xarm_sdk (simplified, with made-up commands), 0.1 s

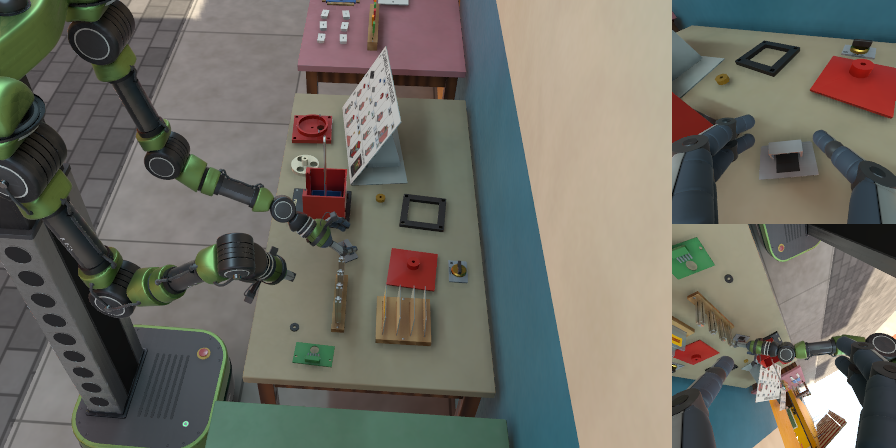R 483 -128 361, -21 65 -73, -92 13 37, 112, tips 0 -65 145, 12 64 146, -12 64 146. L 654 230 65, 70 43 -58, 41 -90 -17, 63, tips 0 41 145, 12 -40 146, -12 -39 146. Base. Camera 731 -1064 1538, -6 67 -74, 100 9 0
right.set_servo_cartesian([483.1, -128.3, 360.9, 153.2, 34.6, -113.8])
right.set_gripper_position(753)
right.move_thumb(0.0, -64.7, 145.0)
right.move_index(11.5, 64.1, 146.1)
right.move_middle(-11.5, 64.1, 146.5)
left.set_servo_cartesian([653.9, 230.3, 65.4, -163.3, -53.0, 11.0])
left.set_gripper_position(426)
left.move_thumb(0.0, 40.7, 145.3)
left.move_index(11.5, -39.7, 146.5)
left.move_middle(-11.5, -39.5, 146.5)
base.move(0.0, 0.0, 0.0)

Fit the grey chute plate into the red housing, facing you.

right.set_servo_cartesian([483.2, -128.2, 361.0, 153.2, 34.6, -113.8])
right.set_gripper_position(756)
right.move_index(11.5, 64.5, 146.2)
right.move_middle(-11.5, 64.5, 146.4)
left.set_servo_cartesian([653.6, 230.1, 63.5, -163.3, -53.0, 11.0])
left.set_gripper_position(430)
left.move_thumb(0.0, 40.8, 145.3)
left.move_index(11.5, -39.4, 146.5)
left.move_middle(-11.5, -39.8, 146.5)
base.move(0.1, 0.2, 0.0)
